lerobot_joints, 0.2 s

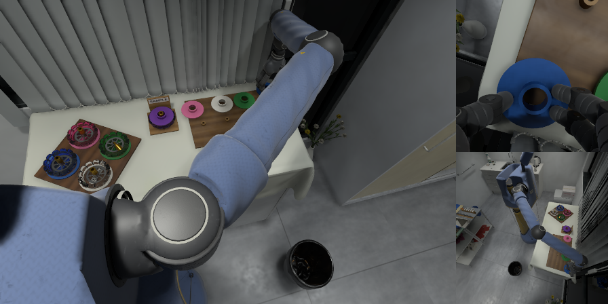R joints 93 47 -124 52 -65 22 -13, 875 -690 946, -2 4 -100, -38 92 4, 48, tips 0 -36 177, 15 35 178, -15 35 178. Torso joints 860. Base. Camera -48 -267 1908, 50 -14 -86, -16 -99 7
{"j1.pos": 92.8, "j2.pos": 47.2, "j3.pos": -124.1, "j4.pos": 52.4, "j5.pos": -65.2, "j6.pos": 22.3, "j7.pos": -13.3, "grip.pos": 32, "thumb_x.pos": 0.0, "thumb_y.pos": -36.1, "thumb_z.pos": 176.9, "index_x.pos": 15.2, "index_y.pos": 34.6, "index_z.pos": 178.2, "middle_x.pos": -15.2, "middle_y.pos": 34.6, "middle_z.pos": 177.9, "t1.pos": 859.5, "forward.pos": 0.0, "left.pos": 0.0, "turn_left.pos": 0.0}

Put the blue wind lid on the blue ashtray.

{"j1.pos": 92.5, "j2.pos": 47.3, "j3.pos": -123.9, "j4.pos": 52.5, "j5.pos": -64.9, "j6.pos": 22.1, "j7.pos": -13.1, "grip.pos": 31, "thumb_x.pos": 0.0, "thumb_y.pos": -36.2, "thumb_z.pos": 176.8, "index_x.pos": 15.2, "index_y.pos": 34.7, "index_z.pos": 178.1, "middle_x.pos": -15.2, "middle_y.pos": 34.7, "middle_z.pos": 177.8, "t1.pos": 859.6, "forward.pos": 0.0, "left.pos": 0.0, "turn_left.pos": 0.0}
